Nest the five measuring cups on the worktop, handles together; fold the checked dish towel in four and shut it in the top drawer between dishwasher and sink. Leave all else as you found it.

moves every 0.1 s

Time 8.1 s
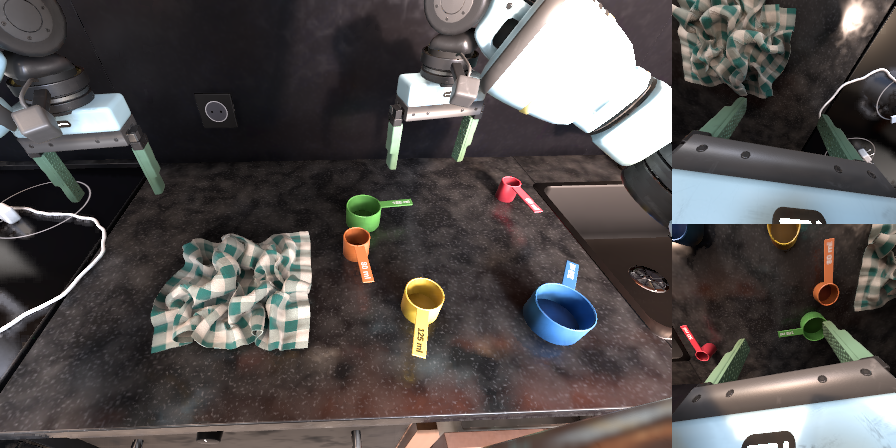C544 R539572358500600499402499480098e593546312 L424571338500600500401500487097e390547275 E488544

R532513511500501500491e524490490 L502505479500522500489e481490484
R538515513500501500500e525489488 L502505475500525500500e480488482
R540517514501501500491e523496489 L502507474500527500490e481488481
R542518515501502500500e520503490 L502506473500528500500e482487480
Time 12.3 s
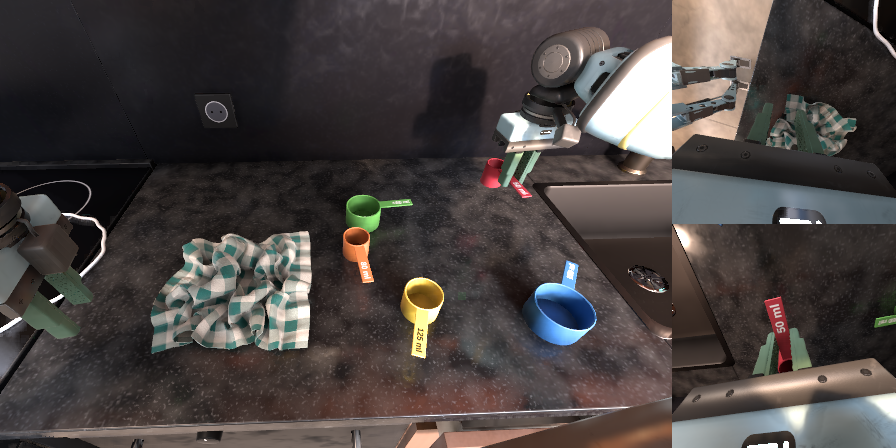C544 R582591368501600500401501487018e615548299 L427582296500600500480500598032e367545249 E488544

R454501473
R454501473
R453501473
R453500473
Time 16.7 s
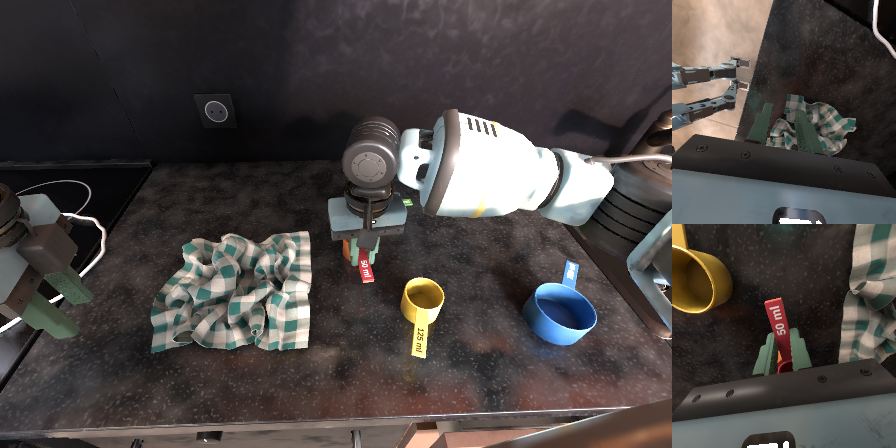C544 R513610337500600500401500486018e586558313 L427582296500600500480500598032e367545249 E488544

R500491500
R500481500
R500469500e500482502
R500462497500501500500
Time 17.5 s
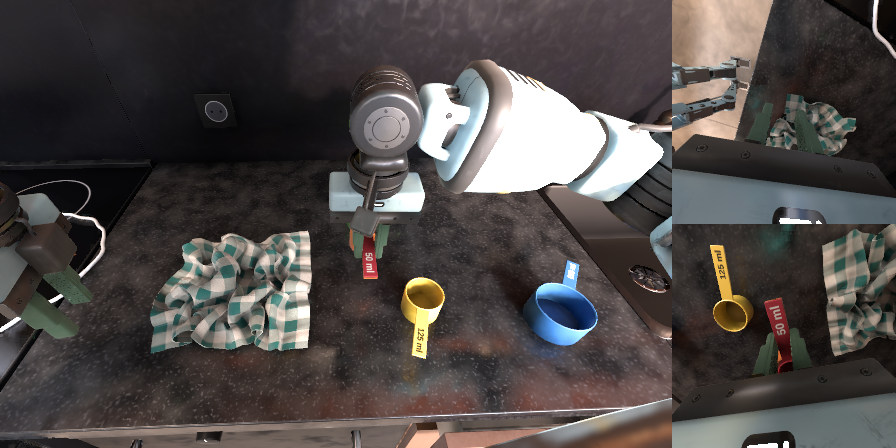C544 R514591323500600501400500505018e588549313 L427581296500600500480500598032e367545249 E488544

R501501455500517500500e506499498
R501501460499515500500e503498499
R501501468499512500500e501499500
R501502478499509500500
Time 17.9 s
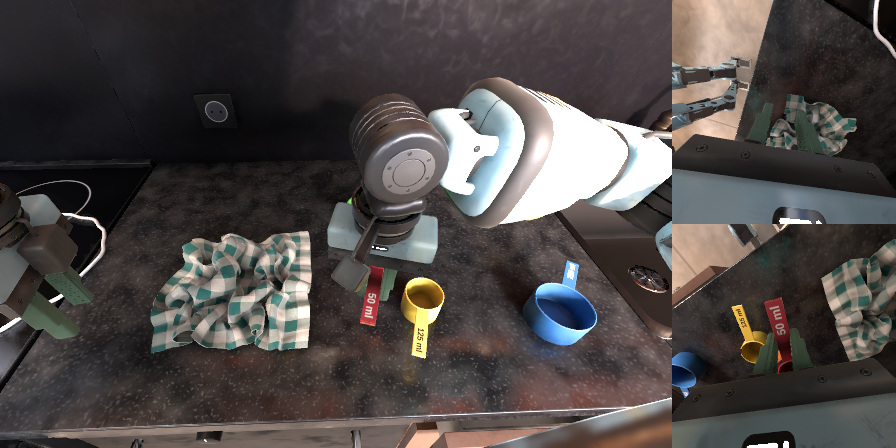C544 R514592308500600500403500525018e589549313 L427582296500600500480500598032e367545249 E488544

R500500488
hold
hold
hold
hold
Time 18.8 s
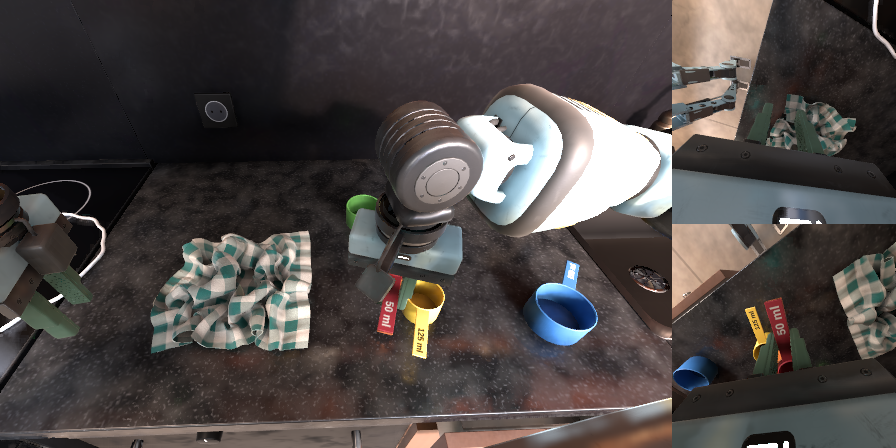C544 R521592306499600500404499528018e595550311 L427582296500600500480500598032e368545249 E488544

R532502501
R531502501
R525501501
R518501501
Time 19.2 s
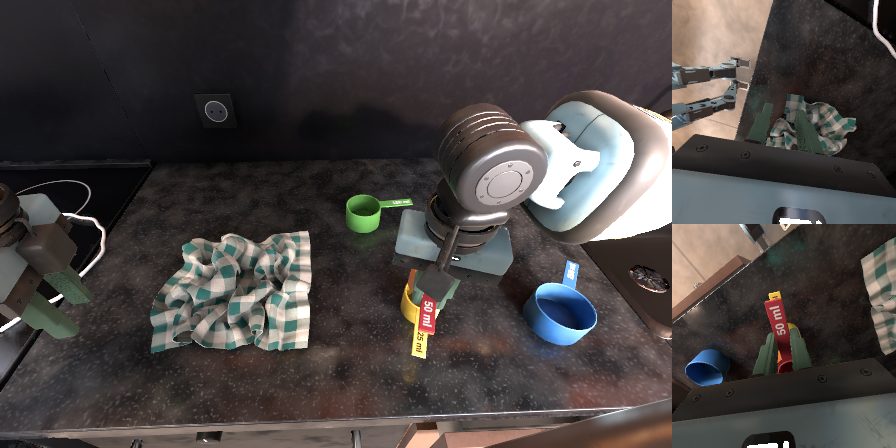C544 R533593306499600500404499528018e608551304 L427581296500600500480500598032e367545249 E488544

R508504501
R500506500
R497509500
R497512500
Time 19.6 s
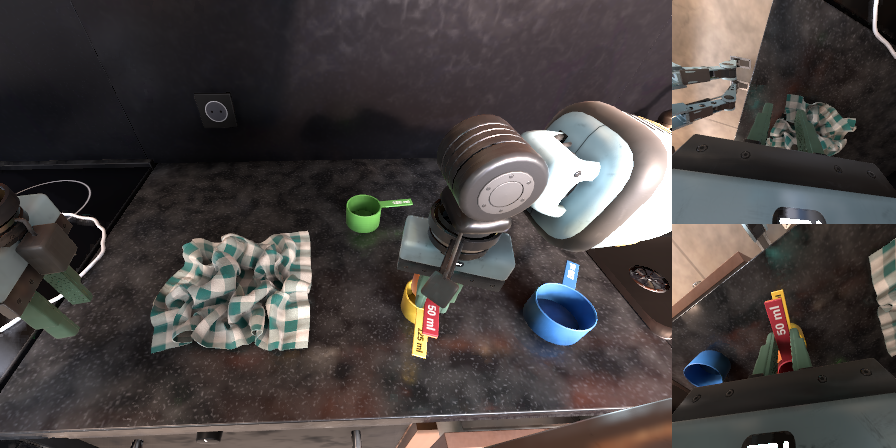C544 R533596306499600500404500528018e609552303 L427582296500600500480500598032e368545249 E488544

R499518500e500506499
R500523500e501508498
R500523501501500500500e502509498
R500520500
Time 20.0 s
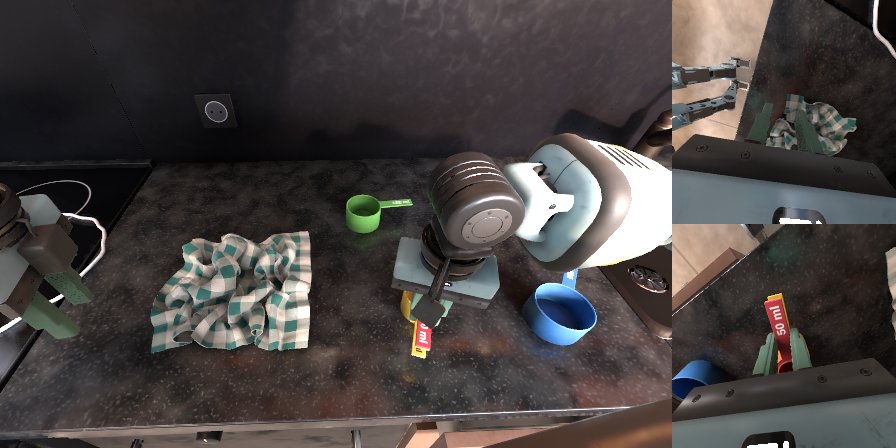C544 R533605307500600500404499528018e609556303 L427582296500600500480500598032e367545249 E488544

R500511500
R500504500500500500510
R500502500
R500504500500500500504
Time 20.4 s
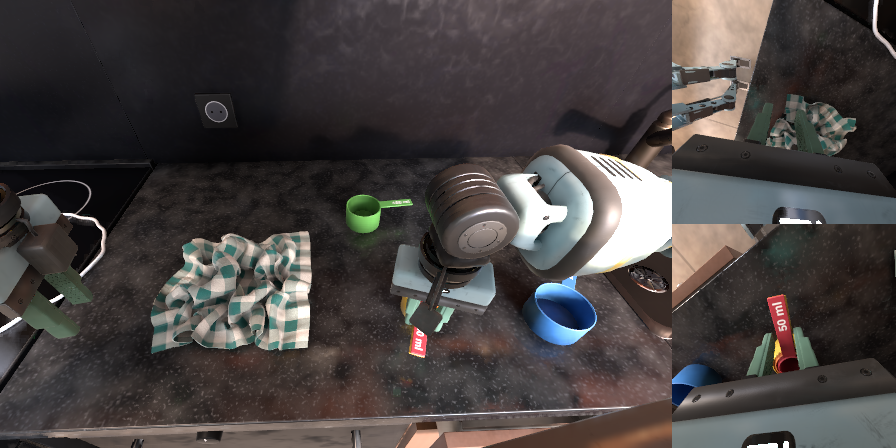C544 R533608307500600500404500528030e610557303 L427582296500600500480500598032e367545250 E488544

R499506500
R499506500
hold
R501501500500500500479
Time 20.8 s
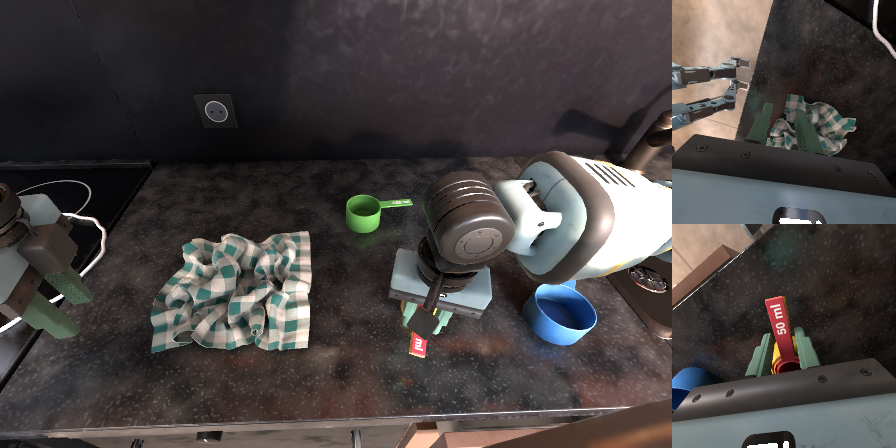C544 R533610307500600500404499528029e609558303 L427582296500600500480500598032e367545249 E488544

hold
R500500500
hold
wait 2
R500491500
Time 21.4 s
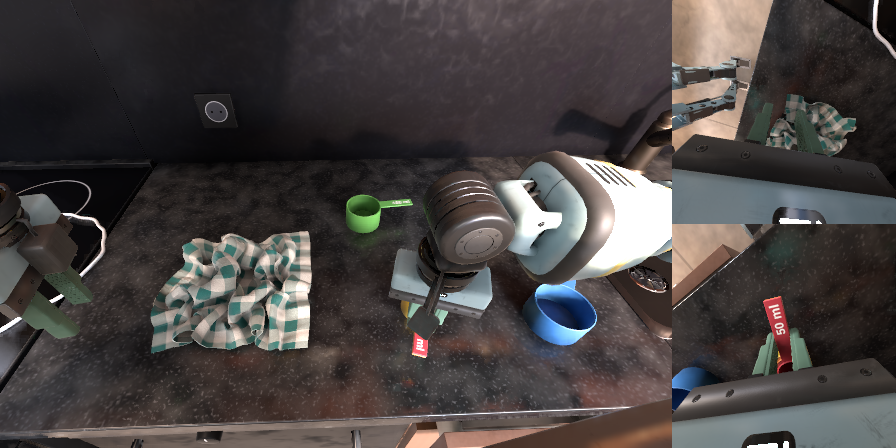C544 R533610307500600500404499528018e610558302 L427582296500600500480500598032e367545249 E488544

R500480500
R500466500
R500459502500498500500
R500465510500488500500
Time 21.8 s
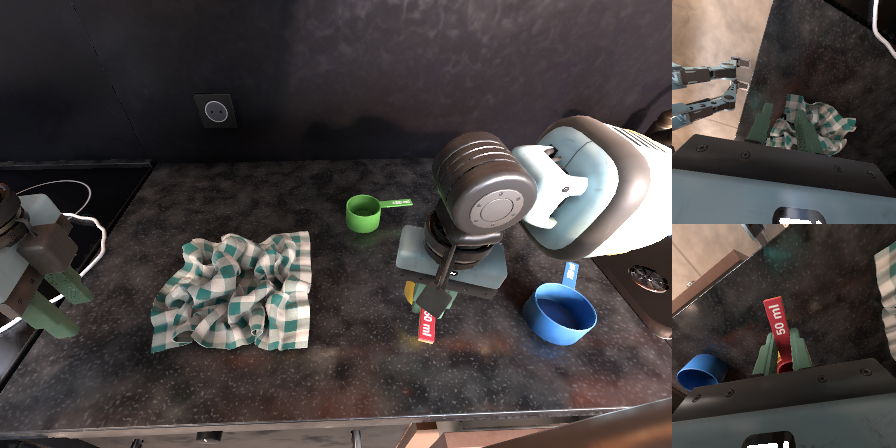C544 R533597307499600500404499527018e609553303 L427582296500600500480500598032e367545250 E488544

R501478519500476499500
R502491525500470499500
R502498527500469500500e498497501
R502500527500468500500
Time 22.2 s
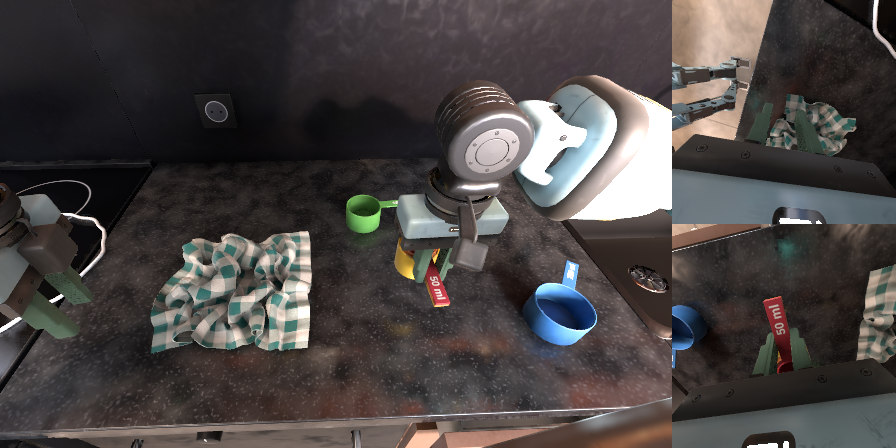C544 R534591316499600499401499487018e608550304 L427582296500600500480500598032e367545249 E488544

R501500527501467500500
R501500526501467500500
R502500526501468499500
R502500527501468499500
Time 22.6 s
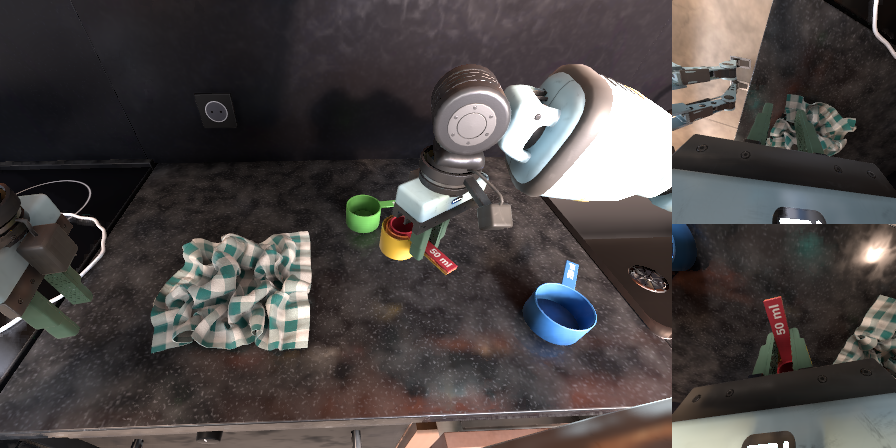C544 R534591328500600499418499443018e606551305 L427582296500600500480500598032e367545249 E488544

R501501527500467500500
R501500527500467500500
R502500527501467500500e493497504
R502500526501467500500e493496504
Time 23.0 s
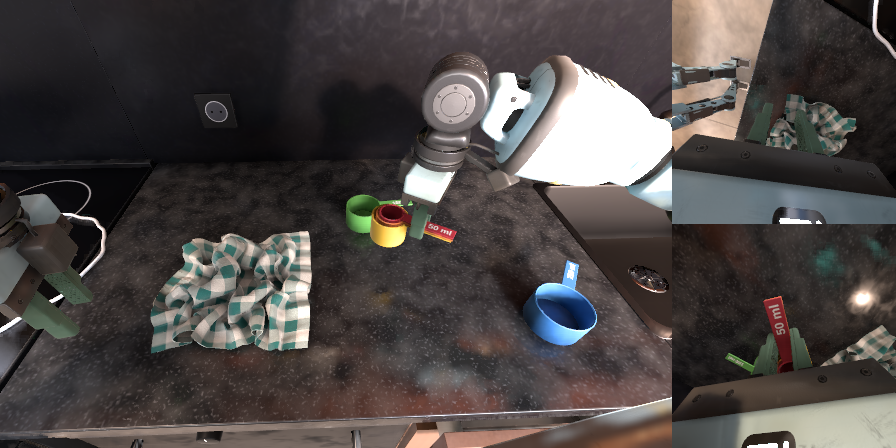C544 R535592339500600499454499411018e603551307 L427582296500600500480500598032e367545249 E488544

R501500526501467500500e491497505
R501500525501469500500
R501500523500472500500
R502499518500478500500
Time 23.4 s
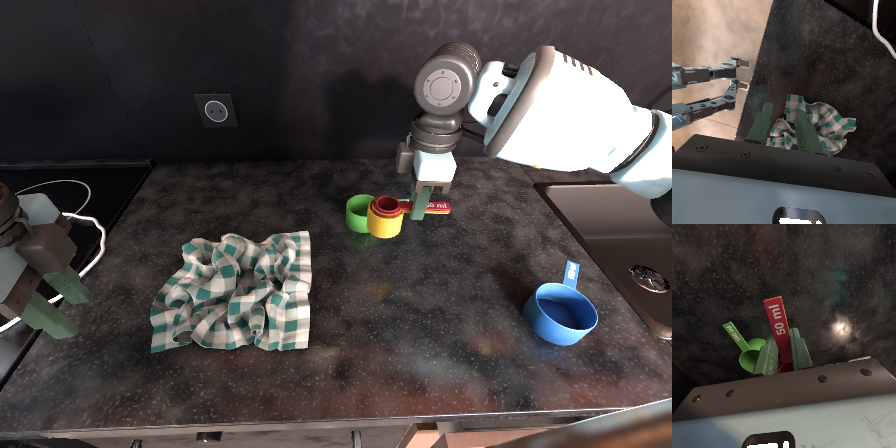C544 R536592350500600499498499400018e599550309 L427581296500600500480500598032e367545249 E488544

R501499512501484500500
R500500506501492500500
hold
hold
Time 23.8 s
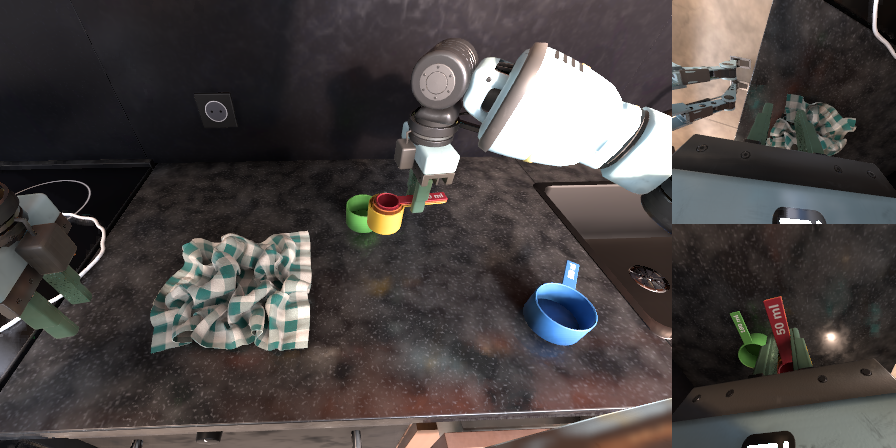C544 R536592353500600500513500401018e597550310 L427581296500600500480500598032e367545249 E488544

R500500500500500500500
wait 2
R498500506
R495500514
R491501523
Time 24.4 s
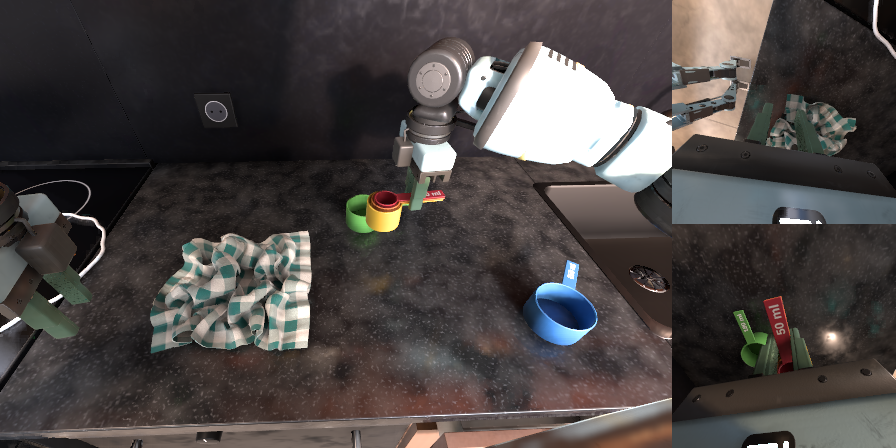C544 R535592356500600499513499401018e595550311 L427581296500600500480500598032e367545249 E488544

R488502530
R487502533
R488502532
R491502525
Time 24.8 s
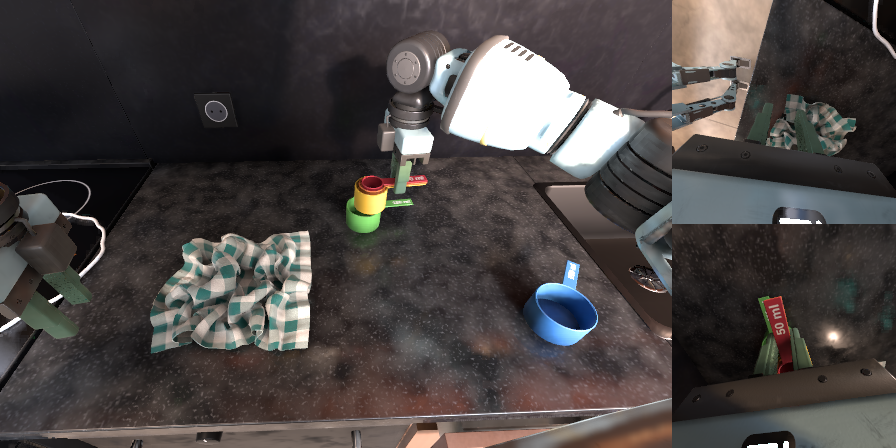C544 R530593370500600499513499401018e582549315 L427581296500600500480500598032e368545249 E488544

R493502518501500500500
R497503508
R500506500
R501509498e504501499
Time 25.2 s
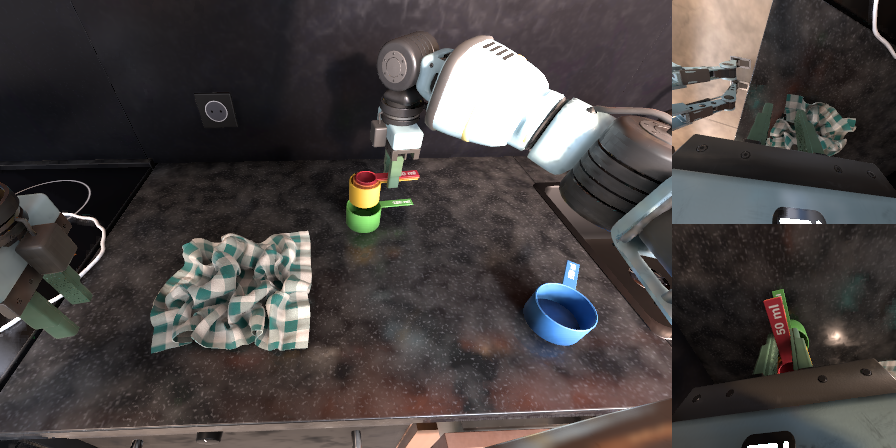C544 R529594374500600500513500401018e578549316 L427581296500600500480500598032e368545249 E488544

R501512498
R500517499
R500524499
R500523501
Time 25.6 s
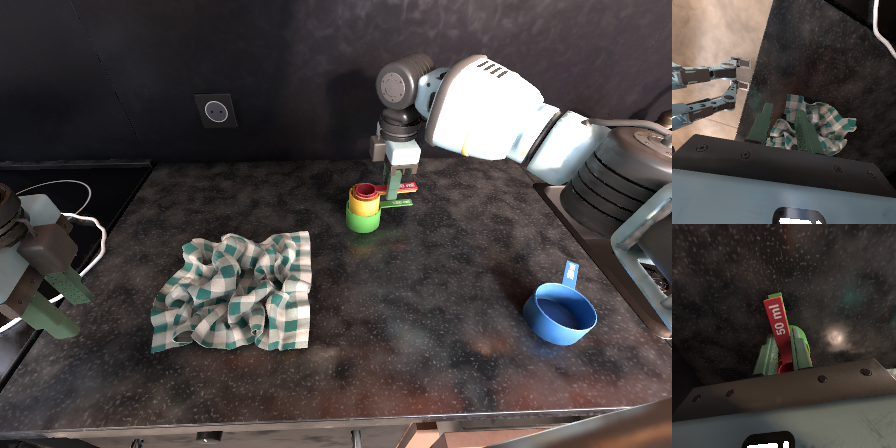C544 R529602374500600500513500401018e579552316 L427582296500600500480500598032e367545249 E488544

R500519500
R499510500
R500504500500500500510
R500502500
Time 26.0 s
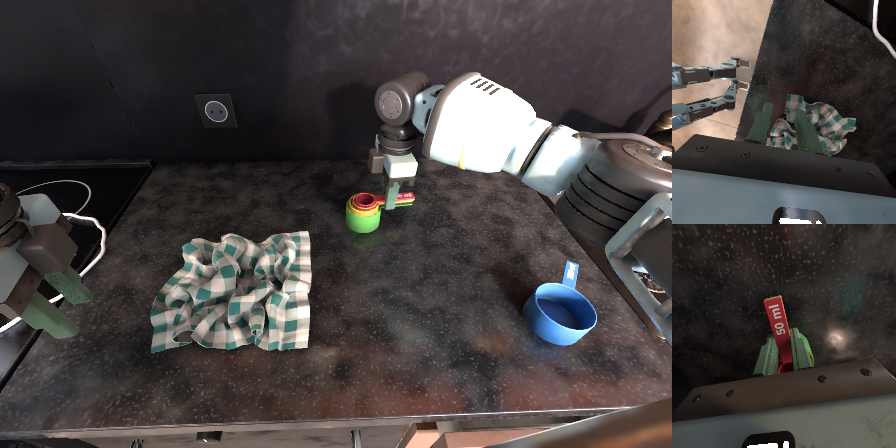C544 R529607374500600500513500401022e578555315 L427582296500600500480500598032e367545249 E488544

R500505499500500500508
R500506500
R501505500
R500503500
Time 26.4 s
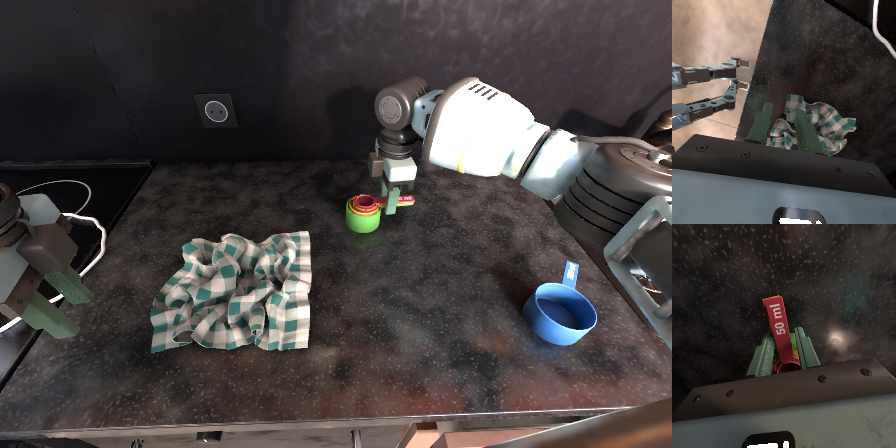C544 R529609374500600500513500401030e579556315 L427582296500600500480500598032e367545249 E488544

R500501500500500500479
hold
hold
hold
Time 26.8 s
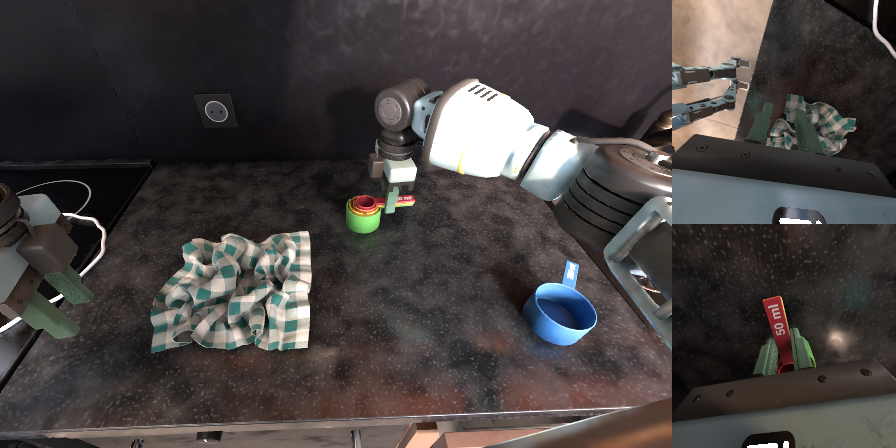C544 R529610374500600500513500401018e579556315 L427582296500600500480500598032e367545249 E488544

R500499500
R500492500
R500482500
R500469500
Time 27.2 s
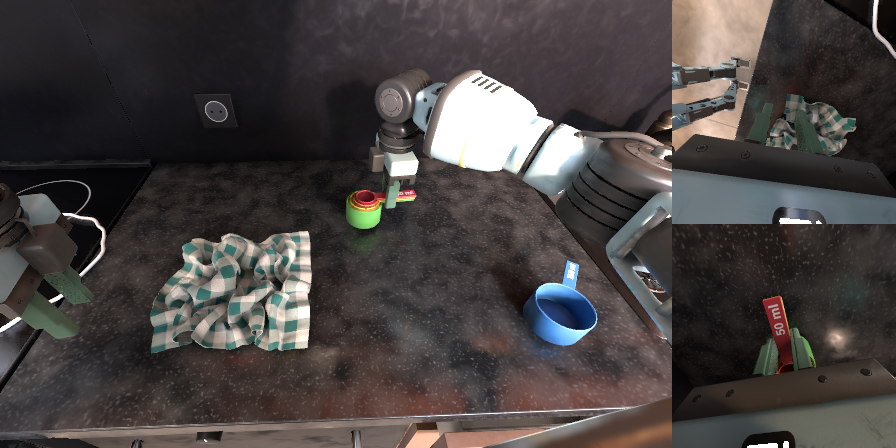C544 R529605373500600500513500401018e579555315 L427582296500600500480500598032e367545249 E488544

R502462498500499500500
R513465491500494500500e517482497
R526475483500489500500
R537486478500485500500
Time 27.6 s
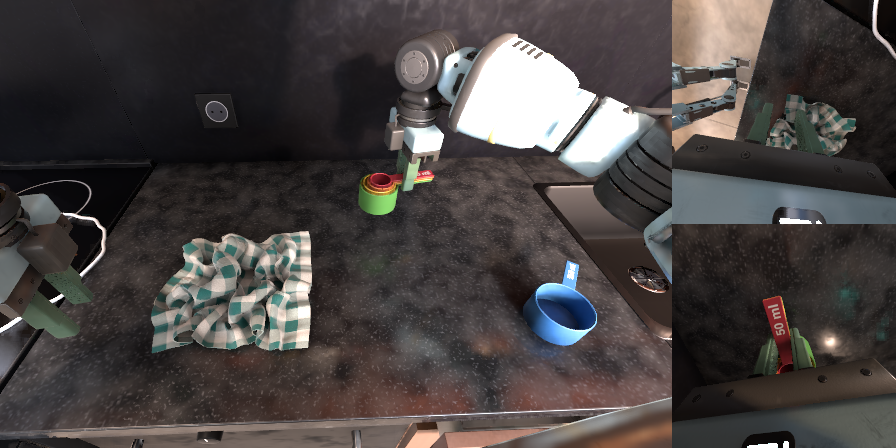C544 R536592369500600501524501403018e586548314 L427582296500600500480500598032e368545249 E488544

R542496474499483500500
R543500473499482500500
R543501472499481500500
R543501472499481500500
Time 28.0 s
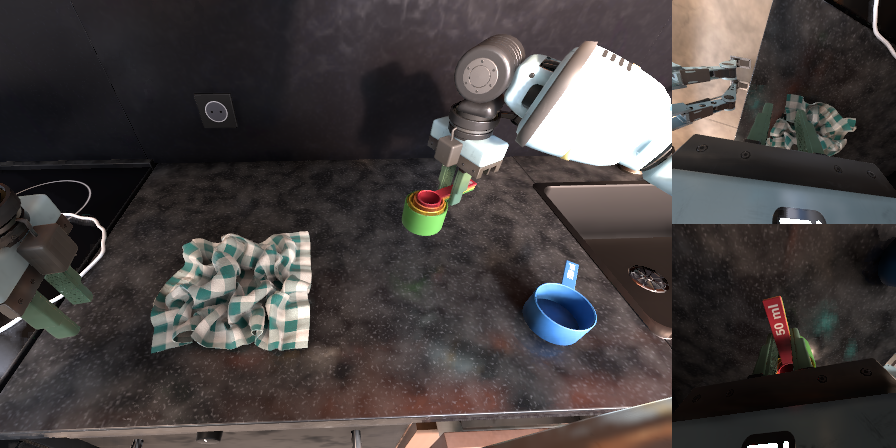C544 R555591357500600500549500413018e606550305 L427582296500600500480500598032e367545249 E488544

R544500473500481500500
R544500473500481500500e541497468
R543500473499482500500
R540500474499483500500
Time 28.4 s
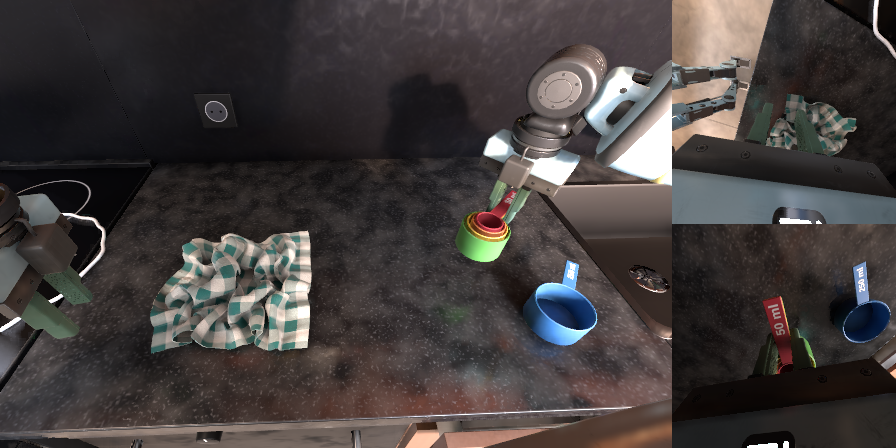C544 R573591345500600500571500430018e623549292 L427582296500600500480500598032e367545249 E488544

R536500477500485500500
R528500482500488500500
R519500488499491500500
R509500494
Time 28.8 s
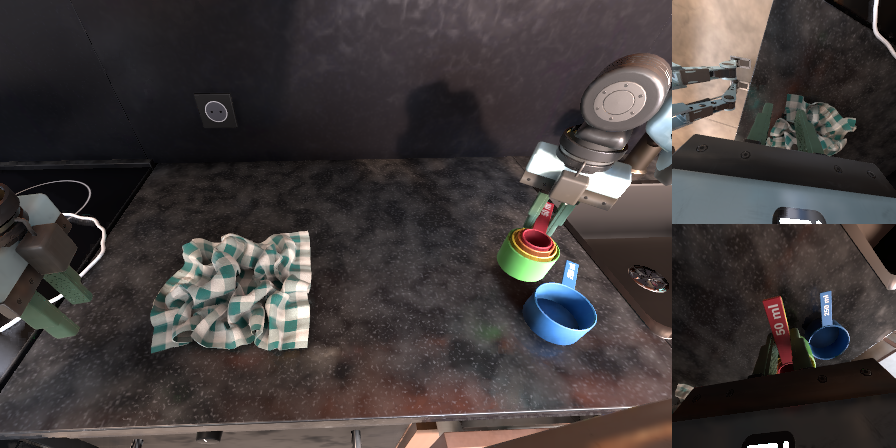C544 R584592338500600500582500443018e632549281 L427581296500600500480500598032e367545250 E488544

R503500498
hold
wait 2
R504500496
R509500490
